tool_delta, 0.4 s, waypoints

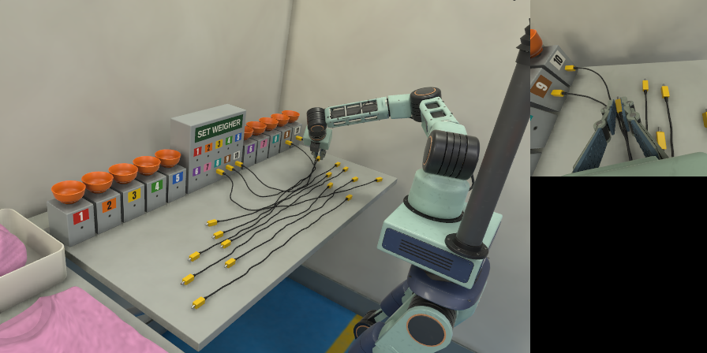R 287 643 1624, 22 71 67, 95 0 -32, 13. Camera 1518, 5 42 90, 99 -11 0

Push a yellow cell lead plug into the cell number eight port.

R514475469529500471487
